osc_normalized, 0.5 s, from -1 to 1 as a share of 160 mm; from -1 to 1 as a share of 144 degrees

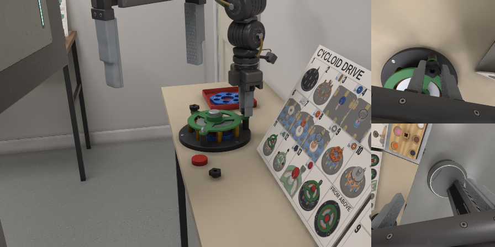R 394 -204 377, 0 0 -100, -66 -76 0, 110. L 505 442 72, 0 0 -100, 39 -92 0, 26. Base. Camera 491 -701 511, -12 91 -38, 99 11 -5

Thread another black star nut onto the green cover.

[0.000, 0.000, 0.000, 0.000, 0.000, 0.000, -1.00, -0.006, -0.003, -0.001, 0.001, -0.001, -0.417, 1.00, 0.000, 0.000, 0.000]
